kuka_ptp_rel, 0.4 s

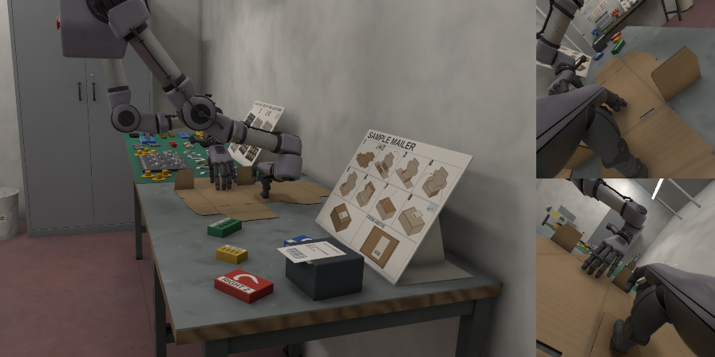R joints 30 -2 45 69 -85 -104, 498 -32 29, -1 54 -84, -2 84 54, 32, tips 17 15 111, 24 80 112, 5 44 75, -11 40 66, -27 38 60. L joints 3 -7 93 32 -95 -87, 389 123 15, 1 -2 -100, 0 100 -2, 96, tips 15 10 122, 26 -106 124, 5 -107 125, -16 -107 122, -39 -101 104. Torso joints 581. Base. Camera -48 -1474 420, 36 91 -23, 93 -36 3

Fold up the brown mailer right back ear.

R: PTP_REL {A1 -4.55, A2 0.80, A3 13.03, A4 -2.23, A5 -3.05, A6 7.84}
R: GRIP(37.4)
R: SET_thumb({thumb_x -1.2, thumb_y -1.1, thumb_z -0.7})
L: PTP_REL {A1 0.01, A2 -0.13, A3 -0.05, A4 -0.09, A5 0.03, A6 -0.02}
L: SET_thumb({thumb_x 1.1, thumb_y -0.1, thumb_z 0.6})
